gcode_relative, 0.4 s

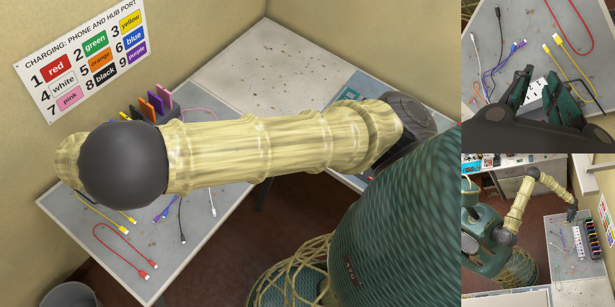R 669 -409 139, -24 -2 -97, 95 -22 -23, 28. Camera 506 108 1117, -17 -51 -84, -98 20 7

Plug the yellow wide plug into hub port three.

G91 G1 X11.2 Y13.6 Z-1.9 A-1.9 B-12.1 C-24.1 S28.0
